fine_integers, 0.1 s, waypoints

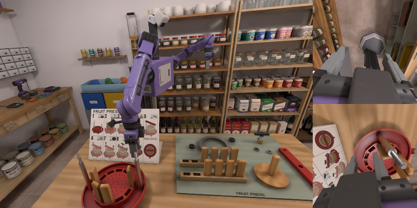R 291 -633 193, 0 -1 -100, 45 -89 0, 39. L 375 320 382, 0 0 -100, 22 -97 0, 94. Base. Camera 643 -1009 625, -48 78 -40, 87 49 -7
29130,-63286,19284,30528,7201,-96,3897,37460,31990,38189,-31207,-3549,1,9400,0,0,0

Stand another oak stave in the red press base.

39053,-57654,19428,30416,7764,33,3897,37530,32006,38180,-31224,-3460,12,9400,7,2,9
